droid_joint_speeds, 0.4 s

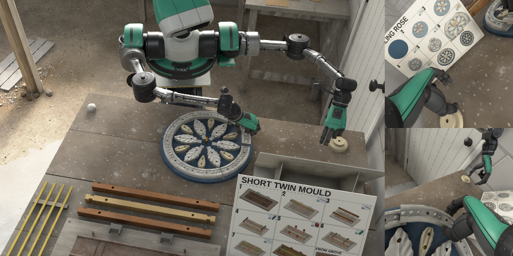R joints 105 -8 -86 63 109 -62 -27, 462 249 63, -5 0 -100, -9 100 0, 29, tips 15 24 124, 24 68 125, 7 68 125, -11 43 56, -22 42 51. L joints 91 89 -69 75 111 -70 -39, 509 562 78, -1 -1 -100, -92 39 0, 54, tips 15 -12 124, 24 -81 125, 7 -81 125, -10 -40 66, -22 -39 60. Torso joints 164. Base. Camera 1579 -47 1309, -68 5 -73, 5 100 1

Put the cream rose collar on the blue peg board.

[-0.01, 0.01, 0.00, 0.01, 0.00, 0.00, 0.00, 0.85, 0.000, 0.000, 0.000, 0.000, 0.000, 0.000, 0.000, 0.000, 0.000, 0.000, 0.000, 0.000, 0.000, 0.000, 0.000, -0.10, 0.02, 0.01, -0.36, -0.03, 0.11, 0.00, 0.44, 0.000, 0.000, 0.000, 0.000, 0.000, 0.000, 0.000, 0.000, 0.000, 0.000, 0.000, 0.000, 0.000, 0.000, 0.000, 0.000, 0.000, 0.000, 0.000]
